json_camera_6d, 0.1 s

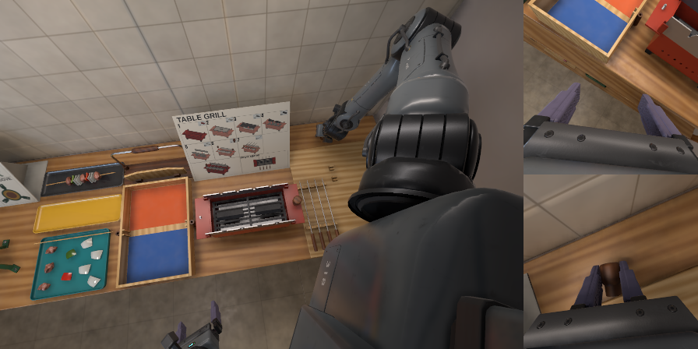R 274 -186 1019, 3 -11 99, 100 6 -2, 30. L -180 408 648, -24 -16 96, 85 -51 13, 94. Base. Head -69 69. Camera 933, 0 -36 -93
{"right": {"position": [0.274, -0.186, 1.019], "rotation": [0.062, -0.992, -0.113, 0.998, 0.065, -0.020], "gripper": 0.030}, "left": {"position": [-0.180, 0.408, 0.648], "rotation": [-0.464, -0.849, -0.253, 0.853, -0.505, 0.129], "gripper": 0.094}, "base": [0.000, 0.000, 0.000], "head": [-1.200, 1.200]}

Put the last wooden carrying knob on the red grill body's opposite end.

{"right": {"position": [0.292, -0.165, 1.005], "rotation": [0.162, -0.980, -0.113, 0.983, 0.170, -0.065], "gripper": 0.001}, "left": {"position": [-0.180, 0.408, 0.647], "rotation": [-0.464, -0.849, -0.253, 0.853, -0.505, 0.130], "gripper": 0.094}, "base": [0.000, 0.000, 0.000], "head": [-1.200, 1.200]}
